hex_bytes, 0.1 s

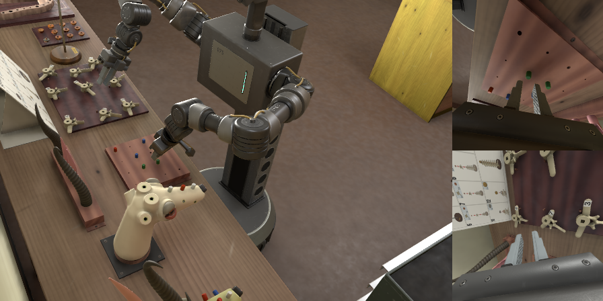R -331 986 1356, -43 86 -27, 62 50 60, 20. L -97 1094 1103, -33 91 25, -60 0 -80, 22. Base. Camera 1162, 9 68 72, 99 -13 0

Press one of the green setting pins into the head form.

800800800800800800D268247FF82E800800800CC2800800800
